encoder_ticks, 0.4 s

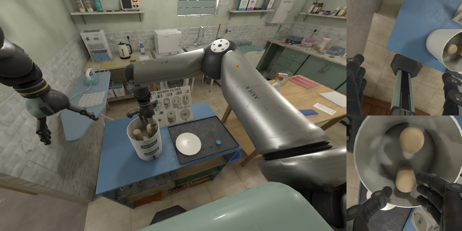R joints 107 4 -114 78 -71 21 141, 576 -6 1115, 0 -1 -100, 92 38 0, 41, tips 0 -29 145, 23 28 146, 0 29 147, -23 28 146. L joints 145 40 -131 111 -75 36 -99, 485 261 1290, 0 1 -100, 35 -94 -1, 126, tips 0 76 145, 23 -74 147, 0 -74 147, -23 -74 147. Torso joints 892. Base. Head -16 46. Camera 134 -20 1620, 67 -19 -72, -27 -96 0
3266,2096,746,2933,1237,2284,3650,41,0,-29,145,23,28,146,0,29,147,-23,28,146,3699,2500,559,3312,1190,2460,926,126,0,76,145,23,-74,147,0,-74,147,-23,-74,147,892,0,0,2048,1868,2571

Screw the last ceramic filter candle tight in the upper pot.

3312,2070,657,2945,1331,2346,3167,27,0,-24,145,23,22,146,0,20,147,-23,21,146,3700,2500,559,3311,1189,2461,925,126,0,76,145,23,-74,147,0,-74,147,-23,-74,147,892,0,0,2048,1869,2572
